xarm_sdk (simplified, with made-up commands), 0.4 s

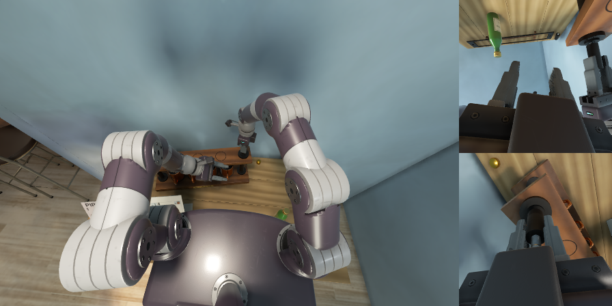R 491 -21 287, 0 -1 -100, -97 24 0, 26. L 334 63 309, 19 -75 -64, 96 0 29, 46. Base. Camera 12 8 974, 54 5 -84, 9 -100 0
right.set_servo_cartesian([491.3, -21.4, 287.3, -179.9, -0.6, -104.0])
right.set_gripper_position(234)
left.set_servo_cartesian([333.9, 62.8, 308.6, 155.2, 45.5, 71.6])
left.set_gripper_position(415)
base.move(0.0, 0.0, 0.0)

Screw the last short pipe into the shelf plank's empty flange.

right.set_servo_cartesian([490.4, -21.9, 285.7, -179.5, -0.5, -112.5])
right.set_gripper_position(343)
left.set_servo_cartesian([333.7, 62.5, 308.8, 155.1, 45.5, 71.5])
base.move(0.1, 0.0, 0.0)
